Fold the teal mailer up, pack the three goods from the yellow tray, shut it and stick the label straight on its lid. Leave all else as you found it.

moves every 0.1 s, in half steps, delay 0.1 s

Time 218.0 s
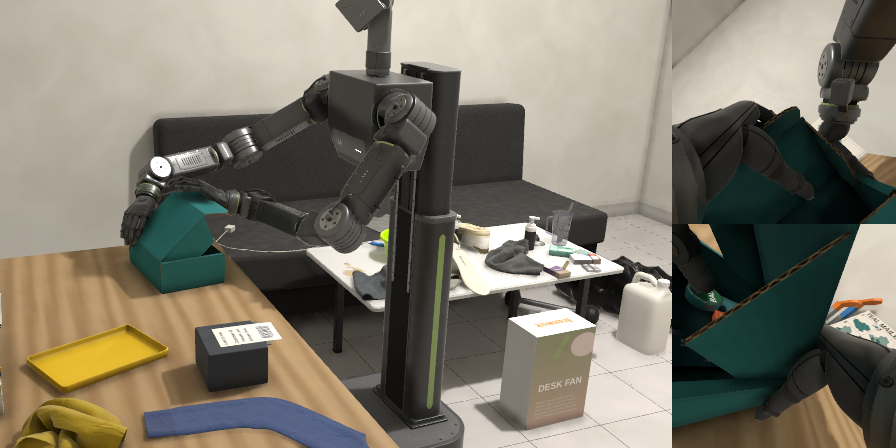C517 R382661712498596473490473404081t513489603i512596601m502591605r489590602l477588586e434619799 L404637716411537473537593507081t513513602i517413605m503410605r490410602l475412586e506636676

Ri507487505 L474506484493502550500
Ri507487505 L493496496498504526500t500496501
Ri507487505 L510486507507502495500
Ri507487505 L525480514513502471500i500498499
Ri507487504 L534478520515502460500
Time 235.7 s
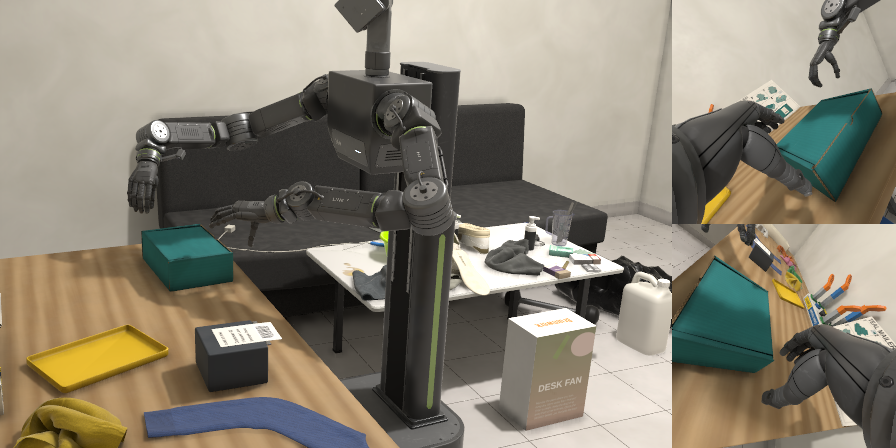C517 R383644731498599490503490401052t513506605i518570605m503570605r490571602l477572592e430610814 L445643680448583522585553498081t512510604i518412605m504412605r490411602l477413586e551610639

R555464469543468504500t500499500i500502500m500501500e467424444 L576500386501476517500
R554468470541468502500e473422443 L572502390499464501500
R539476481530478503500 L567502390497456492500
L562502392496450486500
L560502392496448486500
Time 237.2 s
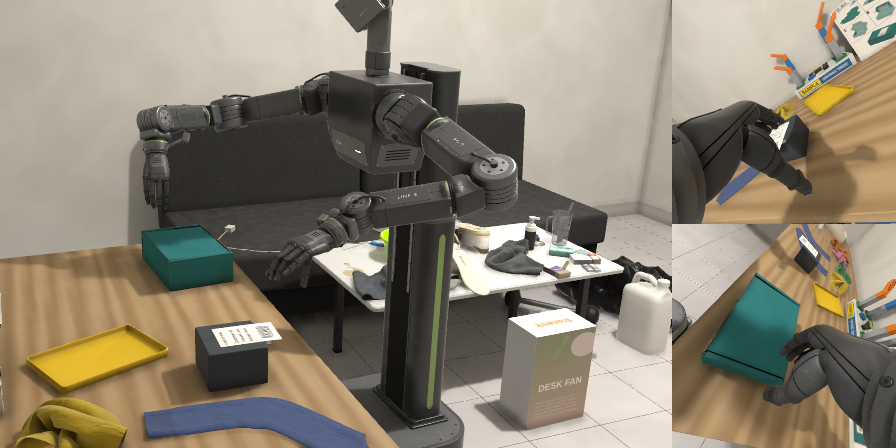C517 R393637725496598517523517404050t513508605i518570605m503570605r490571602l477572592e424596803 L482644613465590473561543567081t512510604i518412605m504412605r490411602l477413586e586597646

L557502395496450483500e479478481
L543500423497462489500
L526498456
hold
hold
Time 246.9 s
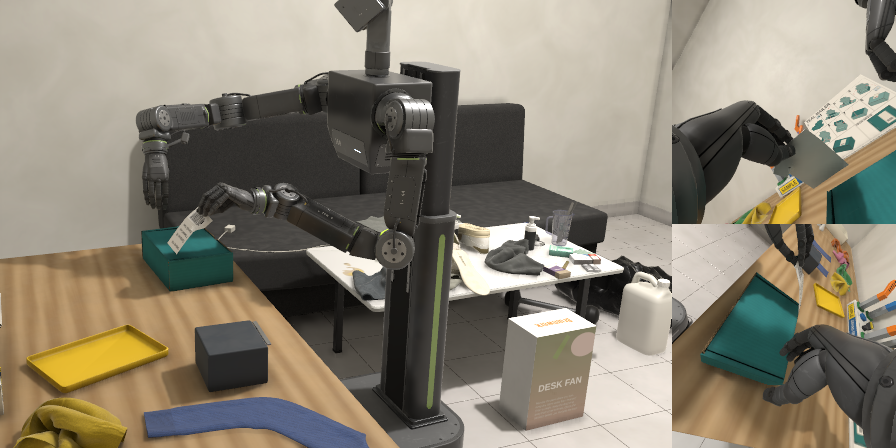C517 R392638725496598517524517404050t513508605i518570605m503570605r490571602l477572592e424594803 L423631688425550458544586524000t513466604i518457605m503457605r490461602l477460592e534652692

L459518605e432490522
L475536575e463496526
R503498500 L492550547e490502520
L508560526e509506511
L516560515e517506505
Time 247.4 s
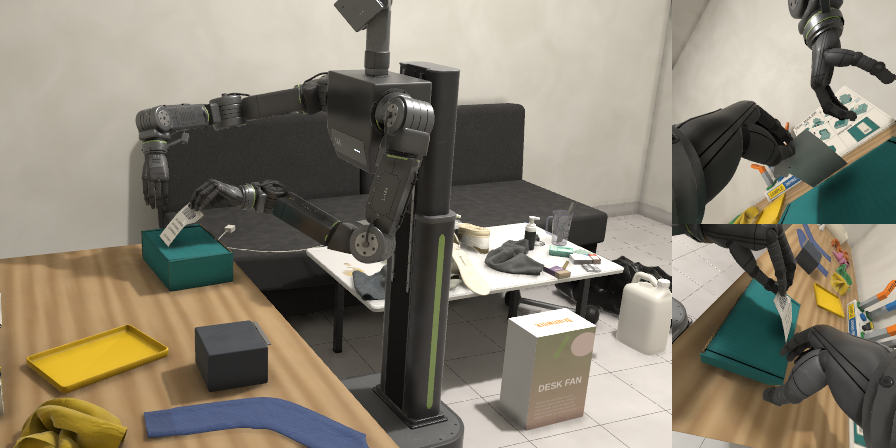C517 R392638725496599517524517404050t513508605i518570605m503570605r490571602l477572592e424594803 L417637705424550458544587524000t513466604i518457605m503457605r490461602l477460592e527652695

L520556510
L519550509
L517544508
L513540506
L510528504
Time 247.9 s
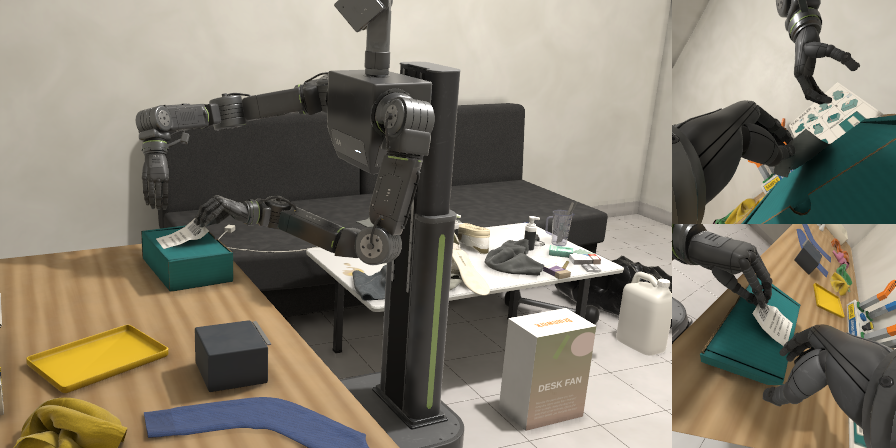C517 R392638725496598517524517404050t513508605i518570605m503570605r490571602l477572592e424594803 L419647707424550458544587524000t513466604i518457605m503457605r490461602l477460592e530653696

hold
hold
hold
hold
hold
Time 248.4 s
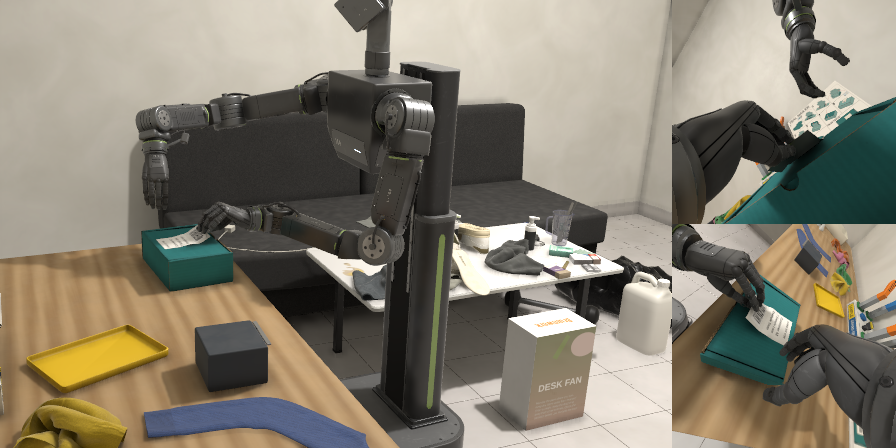C517 R392638725496599517524517404050t513508605i518570605m503570605r490571602l477572592e424594803 L420650708424550458544587524000t513466604i518457605m503457605r490460602l477460592e531653696

hold
L503500497
R503498497
L503500494t500492497i499507497r500502499
hold
R503498500
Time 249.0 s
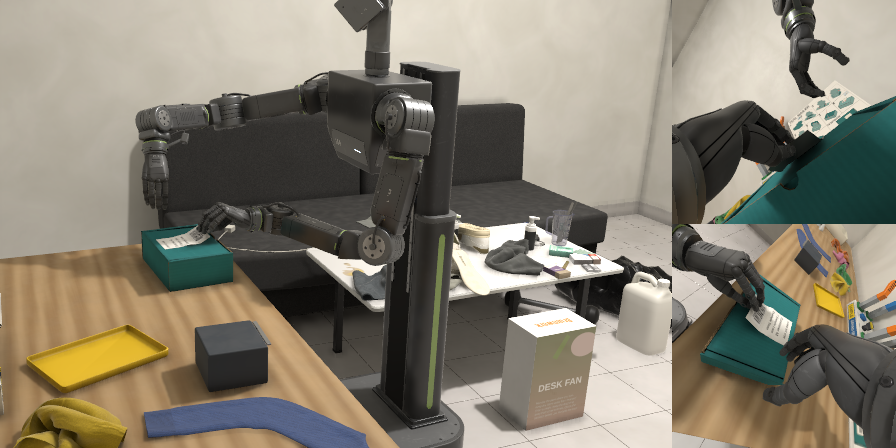C517 R392638725496599517524517404050t513508605i518570605m503570605r490571602l477572592e424594802 L420651708424550458544587524000t513466604i518457605m503457605r490460602l477460592e531653696

hold
hold
R516518458e501492469 Lt500492497r501503498
R530536419e505500432
R540552390e511508405
R542560387
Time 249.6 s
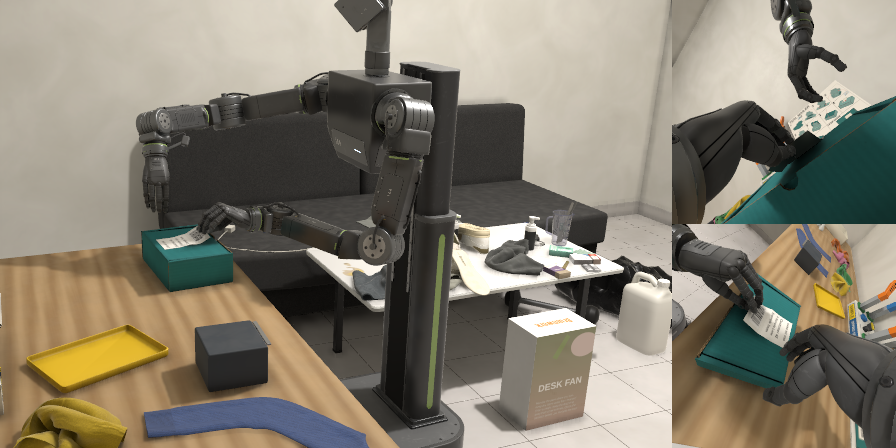C517 R395641718496599517524517404050t513508605i518570605m503570605r490571602l477572592e424594795 L420651707424550458544587524000t513467604i518458605m503457605r490461601l477460592e531653696

R536560409
R529558435
R519550464 L501498501
R510540482
R507526495
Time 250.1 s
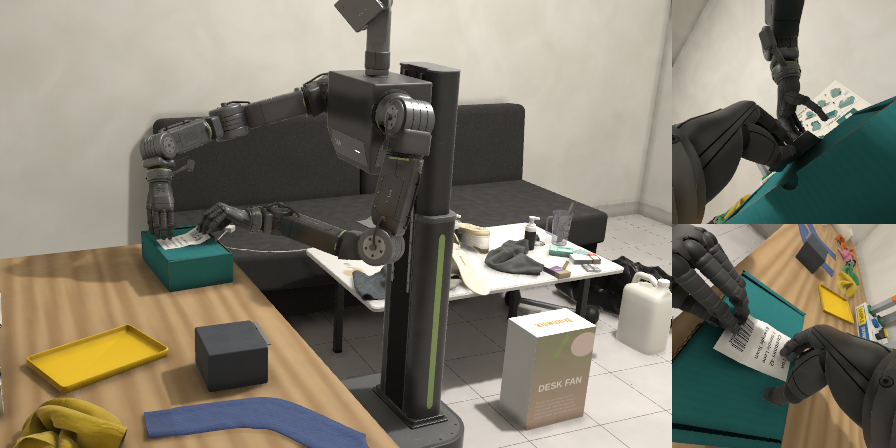C517 R400652703496598517524518405050t513508605i518570605m503570605r490571602l477572592e428599783 L420651707424550458544586524000t513467604i518458605m503457605r490461601l477460592e531653696

R504514501i500502500
R509498505 Lr500501499
R515482511i500504501m500502501
R529480518i500504501
R538482524
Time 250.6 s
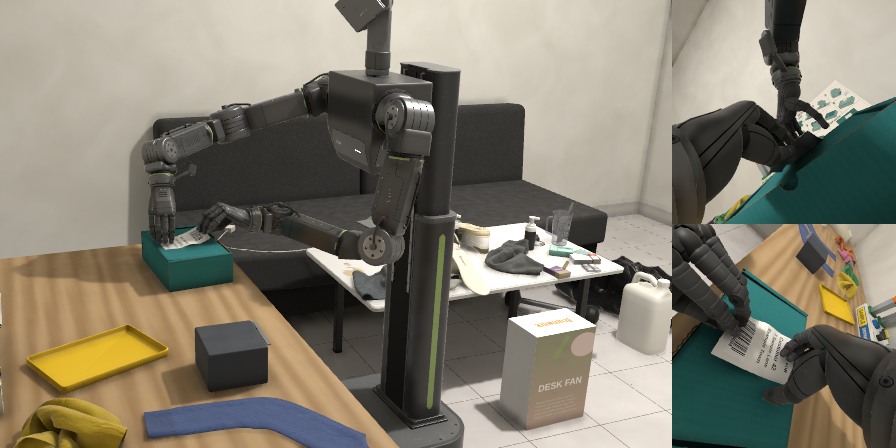C517 R402652703496599516524517404050t513508605i517571606m503570605r490571602l477572592e427599785 L420651707424550458544586524000t513467604i518458605m503457605r490461601l477460592e531653696

R538496521i500499500
R528512514
R515524508
R509528502
R506524503
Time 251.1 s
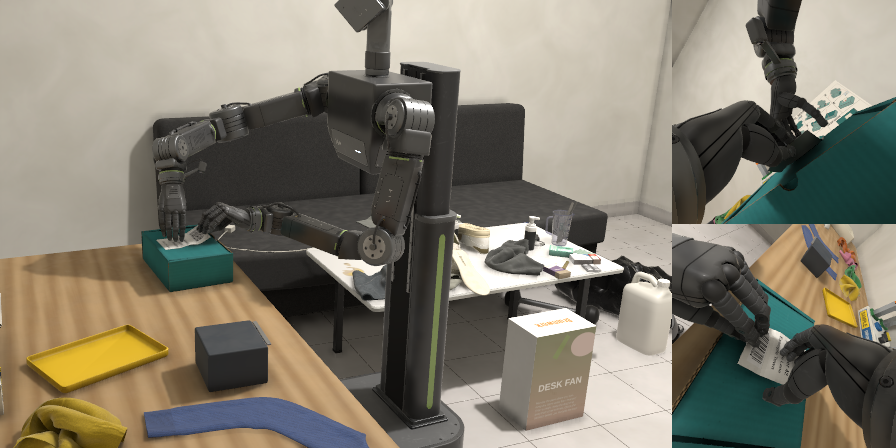C517 R407652706496599516524517404050t513508605i518570606m503571605r490571602l477572592e427600790 L420651707424550458544586524000t513467604i518458605m503458605r489460601l477460592e531653696

Li499504498
Lm500501500
Ri501503500m501501501 Lt500489496
Ri501504500 Li500503499r501504498
hold
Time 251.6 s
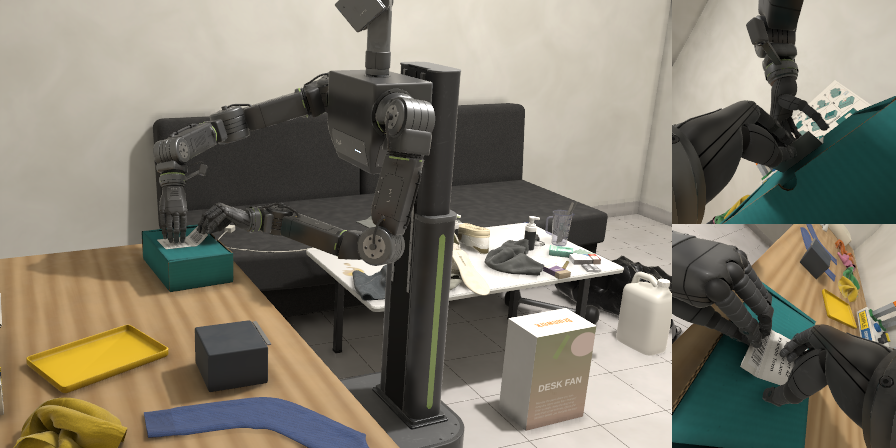C517 R407653706496599515524515404049t513508605i517568605m503570605r490571602l477572592e427601790 L420651707424550458544586524000t513468604i517459604m503458605r489459602l477460592e531653696

Ri501505500m501502501
Li500504499
Ri501505501 Lt499492497i500503499r501503498
Ri501506501m501502502 L503494500t500497500i500501500r500501500
L503490500t500501500i500499500m500499500r500499500
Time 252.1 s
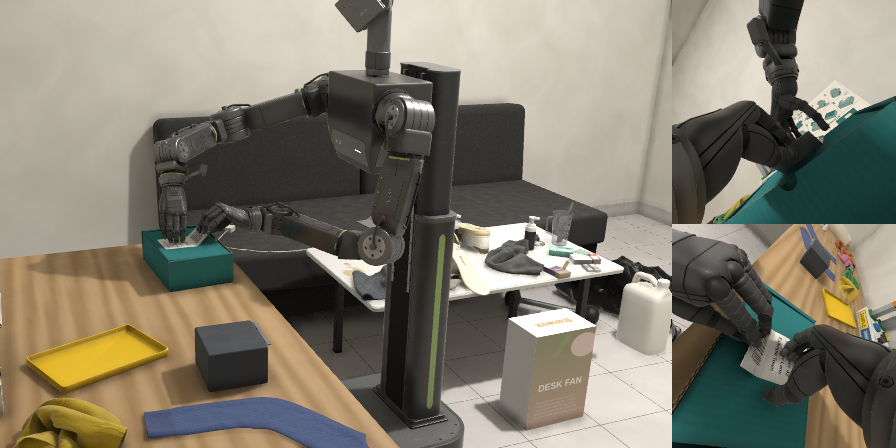C517 R407653706496599515524515404049t513508605i518569605m503570604r490571602l477572592e427601790 L420651707424550458544586524000t513468604i517459605m503458605r490459602l477460592e531653696

Lt500501500i500498500m500498500r500498500l500498500
Lt500501499i500497500m500497500r500498500l500497500
Ri501507501m501502502 L507494504t500501499i500497500m500497500r500497500l500497500
L513494506t500504499i500493500m500493500r500493500l500494500
Ri501508500 L518494510t500506499i500490500m500490500r500492500l499488500
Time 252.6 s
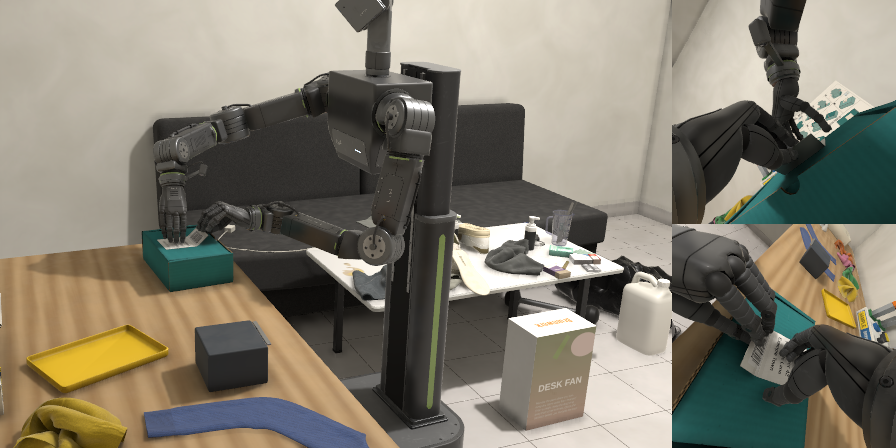C517 R407653706496599514524515404049t513508605i518569606m503570605r490571602l477572592e427601790 L421650707424550458544587524007t513475605i517456605m503455605r490456602l477457592e532653696

L520492510r500491500l500488500
Rm500503501 Lt500501499i500495501r500494501
Ri499509500 Lt500498499l501495500
Rm499505502 Li500499500r500498500
Ri499510499 Lt499497499
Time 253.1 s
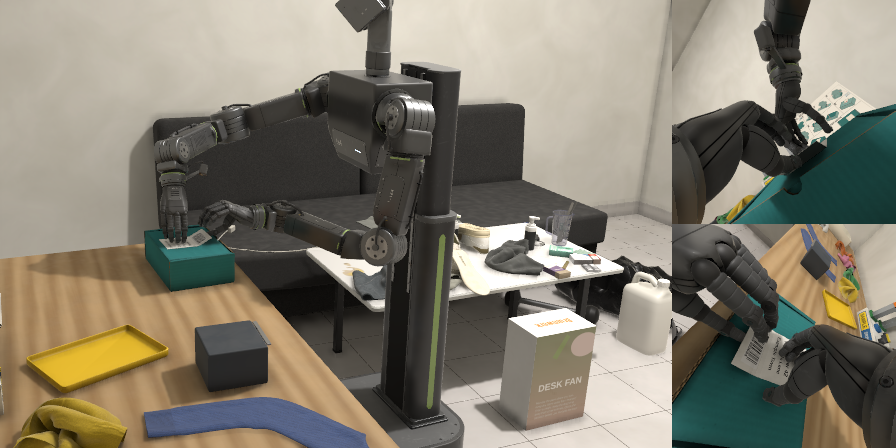C517 R407653706496599515524515404049t513508605i519569606m505569605r490571602l477572592e427601790 L423649709424550458544587524022t513480604i517446605m503446605r490446602l477444592e533653696

Ri499509499m499505501 Lt500496500
Ri499509499m499505501
R499518501
hold
Rm499506502 L499502499
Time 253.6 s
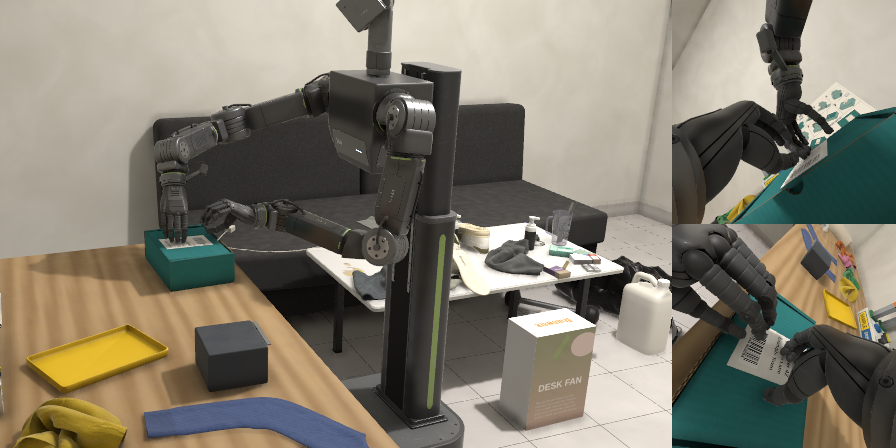C517 R407653706496599515524515404050t513508605i518571605m504570605r490571602l477572592e427601790 L423649709424550458544587524018t513476604i517446605m503446605r490445602l477443592e533653696

hold
hold
Ri499507500m498506502 L499502499
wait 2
Rm499507502
hold
Ri500506501 L511498502
L532494510500502500500
Rm499508502 L554488506500504500500
Ri500506500 L569480489
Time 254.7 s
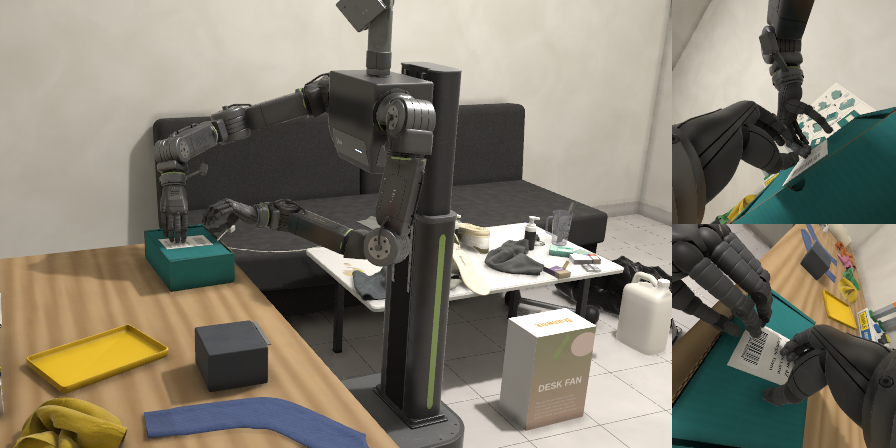C517 R407653706496599514524515404051t513508605i517571606m503570606r490571602l477572592e427601790 L426648710424550458544587524018t513476604i517446605m503446605r490445602l477443592e534653696

L574474459501506499500e571492445
L570468426504506493500e573482423
R502510504i500506499m500506501 L557468395508508485500e567468399
R508494510504504501500 L539468373509512478500e553454381
R521482516504506501500e491482525 L526472361511516473500e541436365
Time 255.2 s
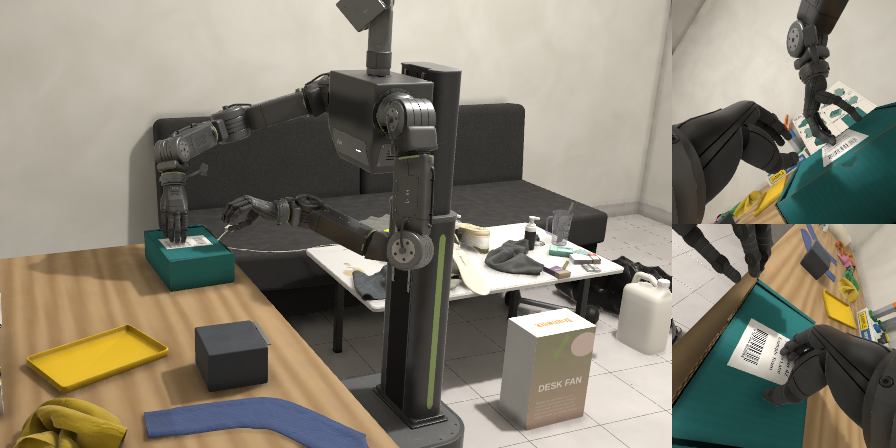C517 R408653707496599515524515404053t513508605i517574605m502573605r490571602l477572592e427601791 L439643696425556464551583524018t513476604i517446605m503446605r490445602l477443592e550650681

R535478524i500502500 L518472360511518470500e532416354
R542484525503504500500i500496500m501501500 L518470360513518468500e529394351
R537500522i500494500m501495499 L518470360514518467500e528374356
R523518516m500494499 L515474382513514471500
R512532508m500496499 L510482423
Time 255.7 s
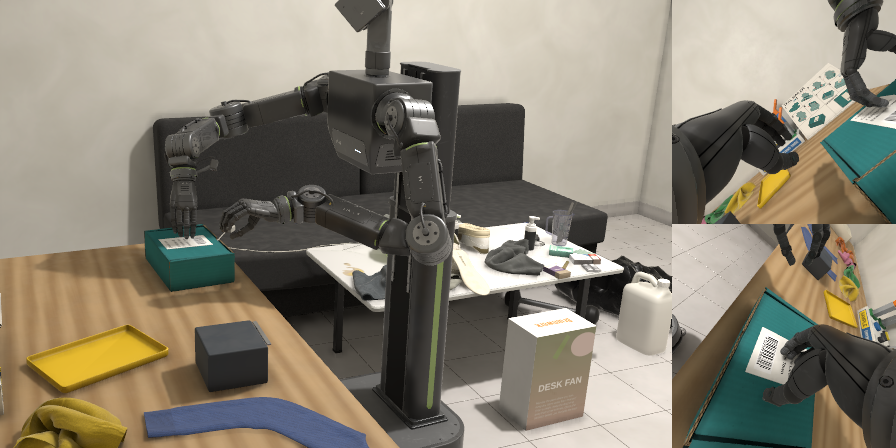C517 R413651710496599516521517404053t513508605i518572605m503574606r490571602l477572592e425599796 L442639671434572477568569523018t513476604i517446605m503446605r490445602l477443592e555635658

R506530505
R503520503
R505508507 L501498499
R506492508 L499500499499500499500
R515482513i501501501
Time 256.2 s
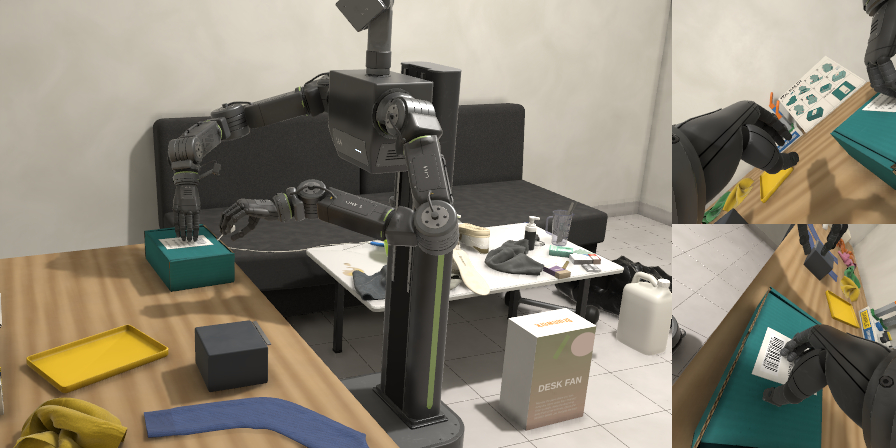C517 R414653711497599516521516404050t513508605i517570605m503570605r490571602l477572592e426600798 L444637664438576481573565523018t513476604i517446605m503446605r490445602l477443592e557625649

R528478517m501501501
R534484520
R531502517
R520518513m500499500
R510528507 L500500503
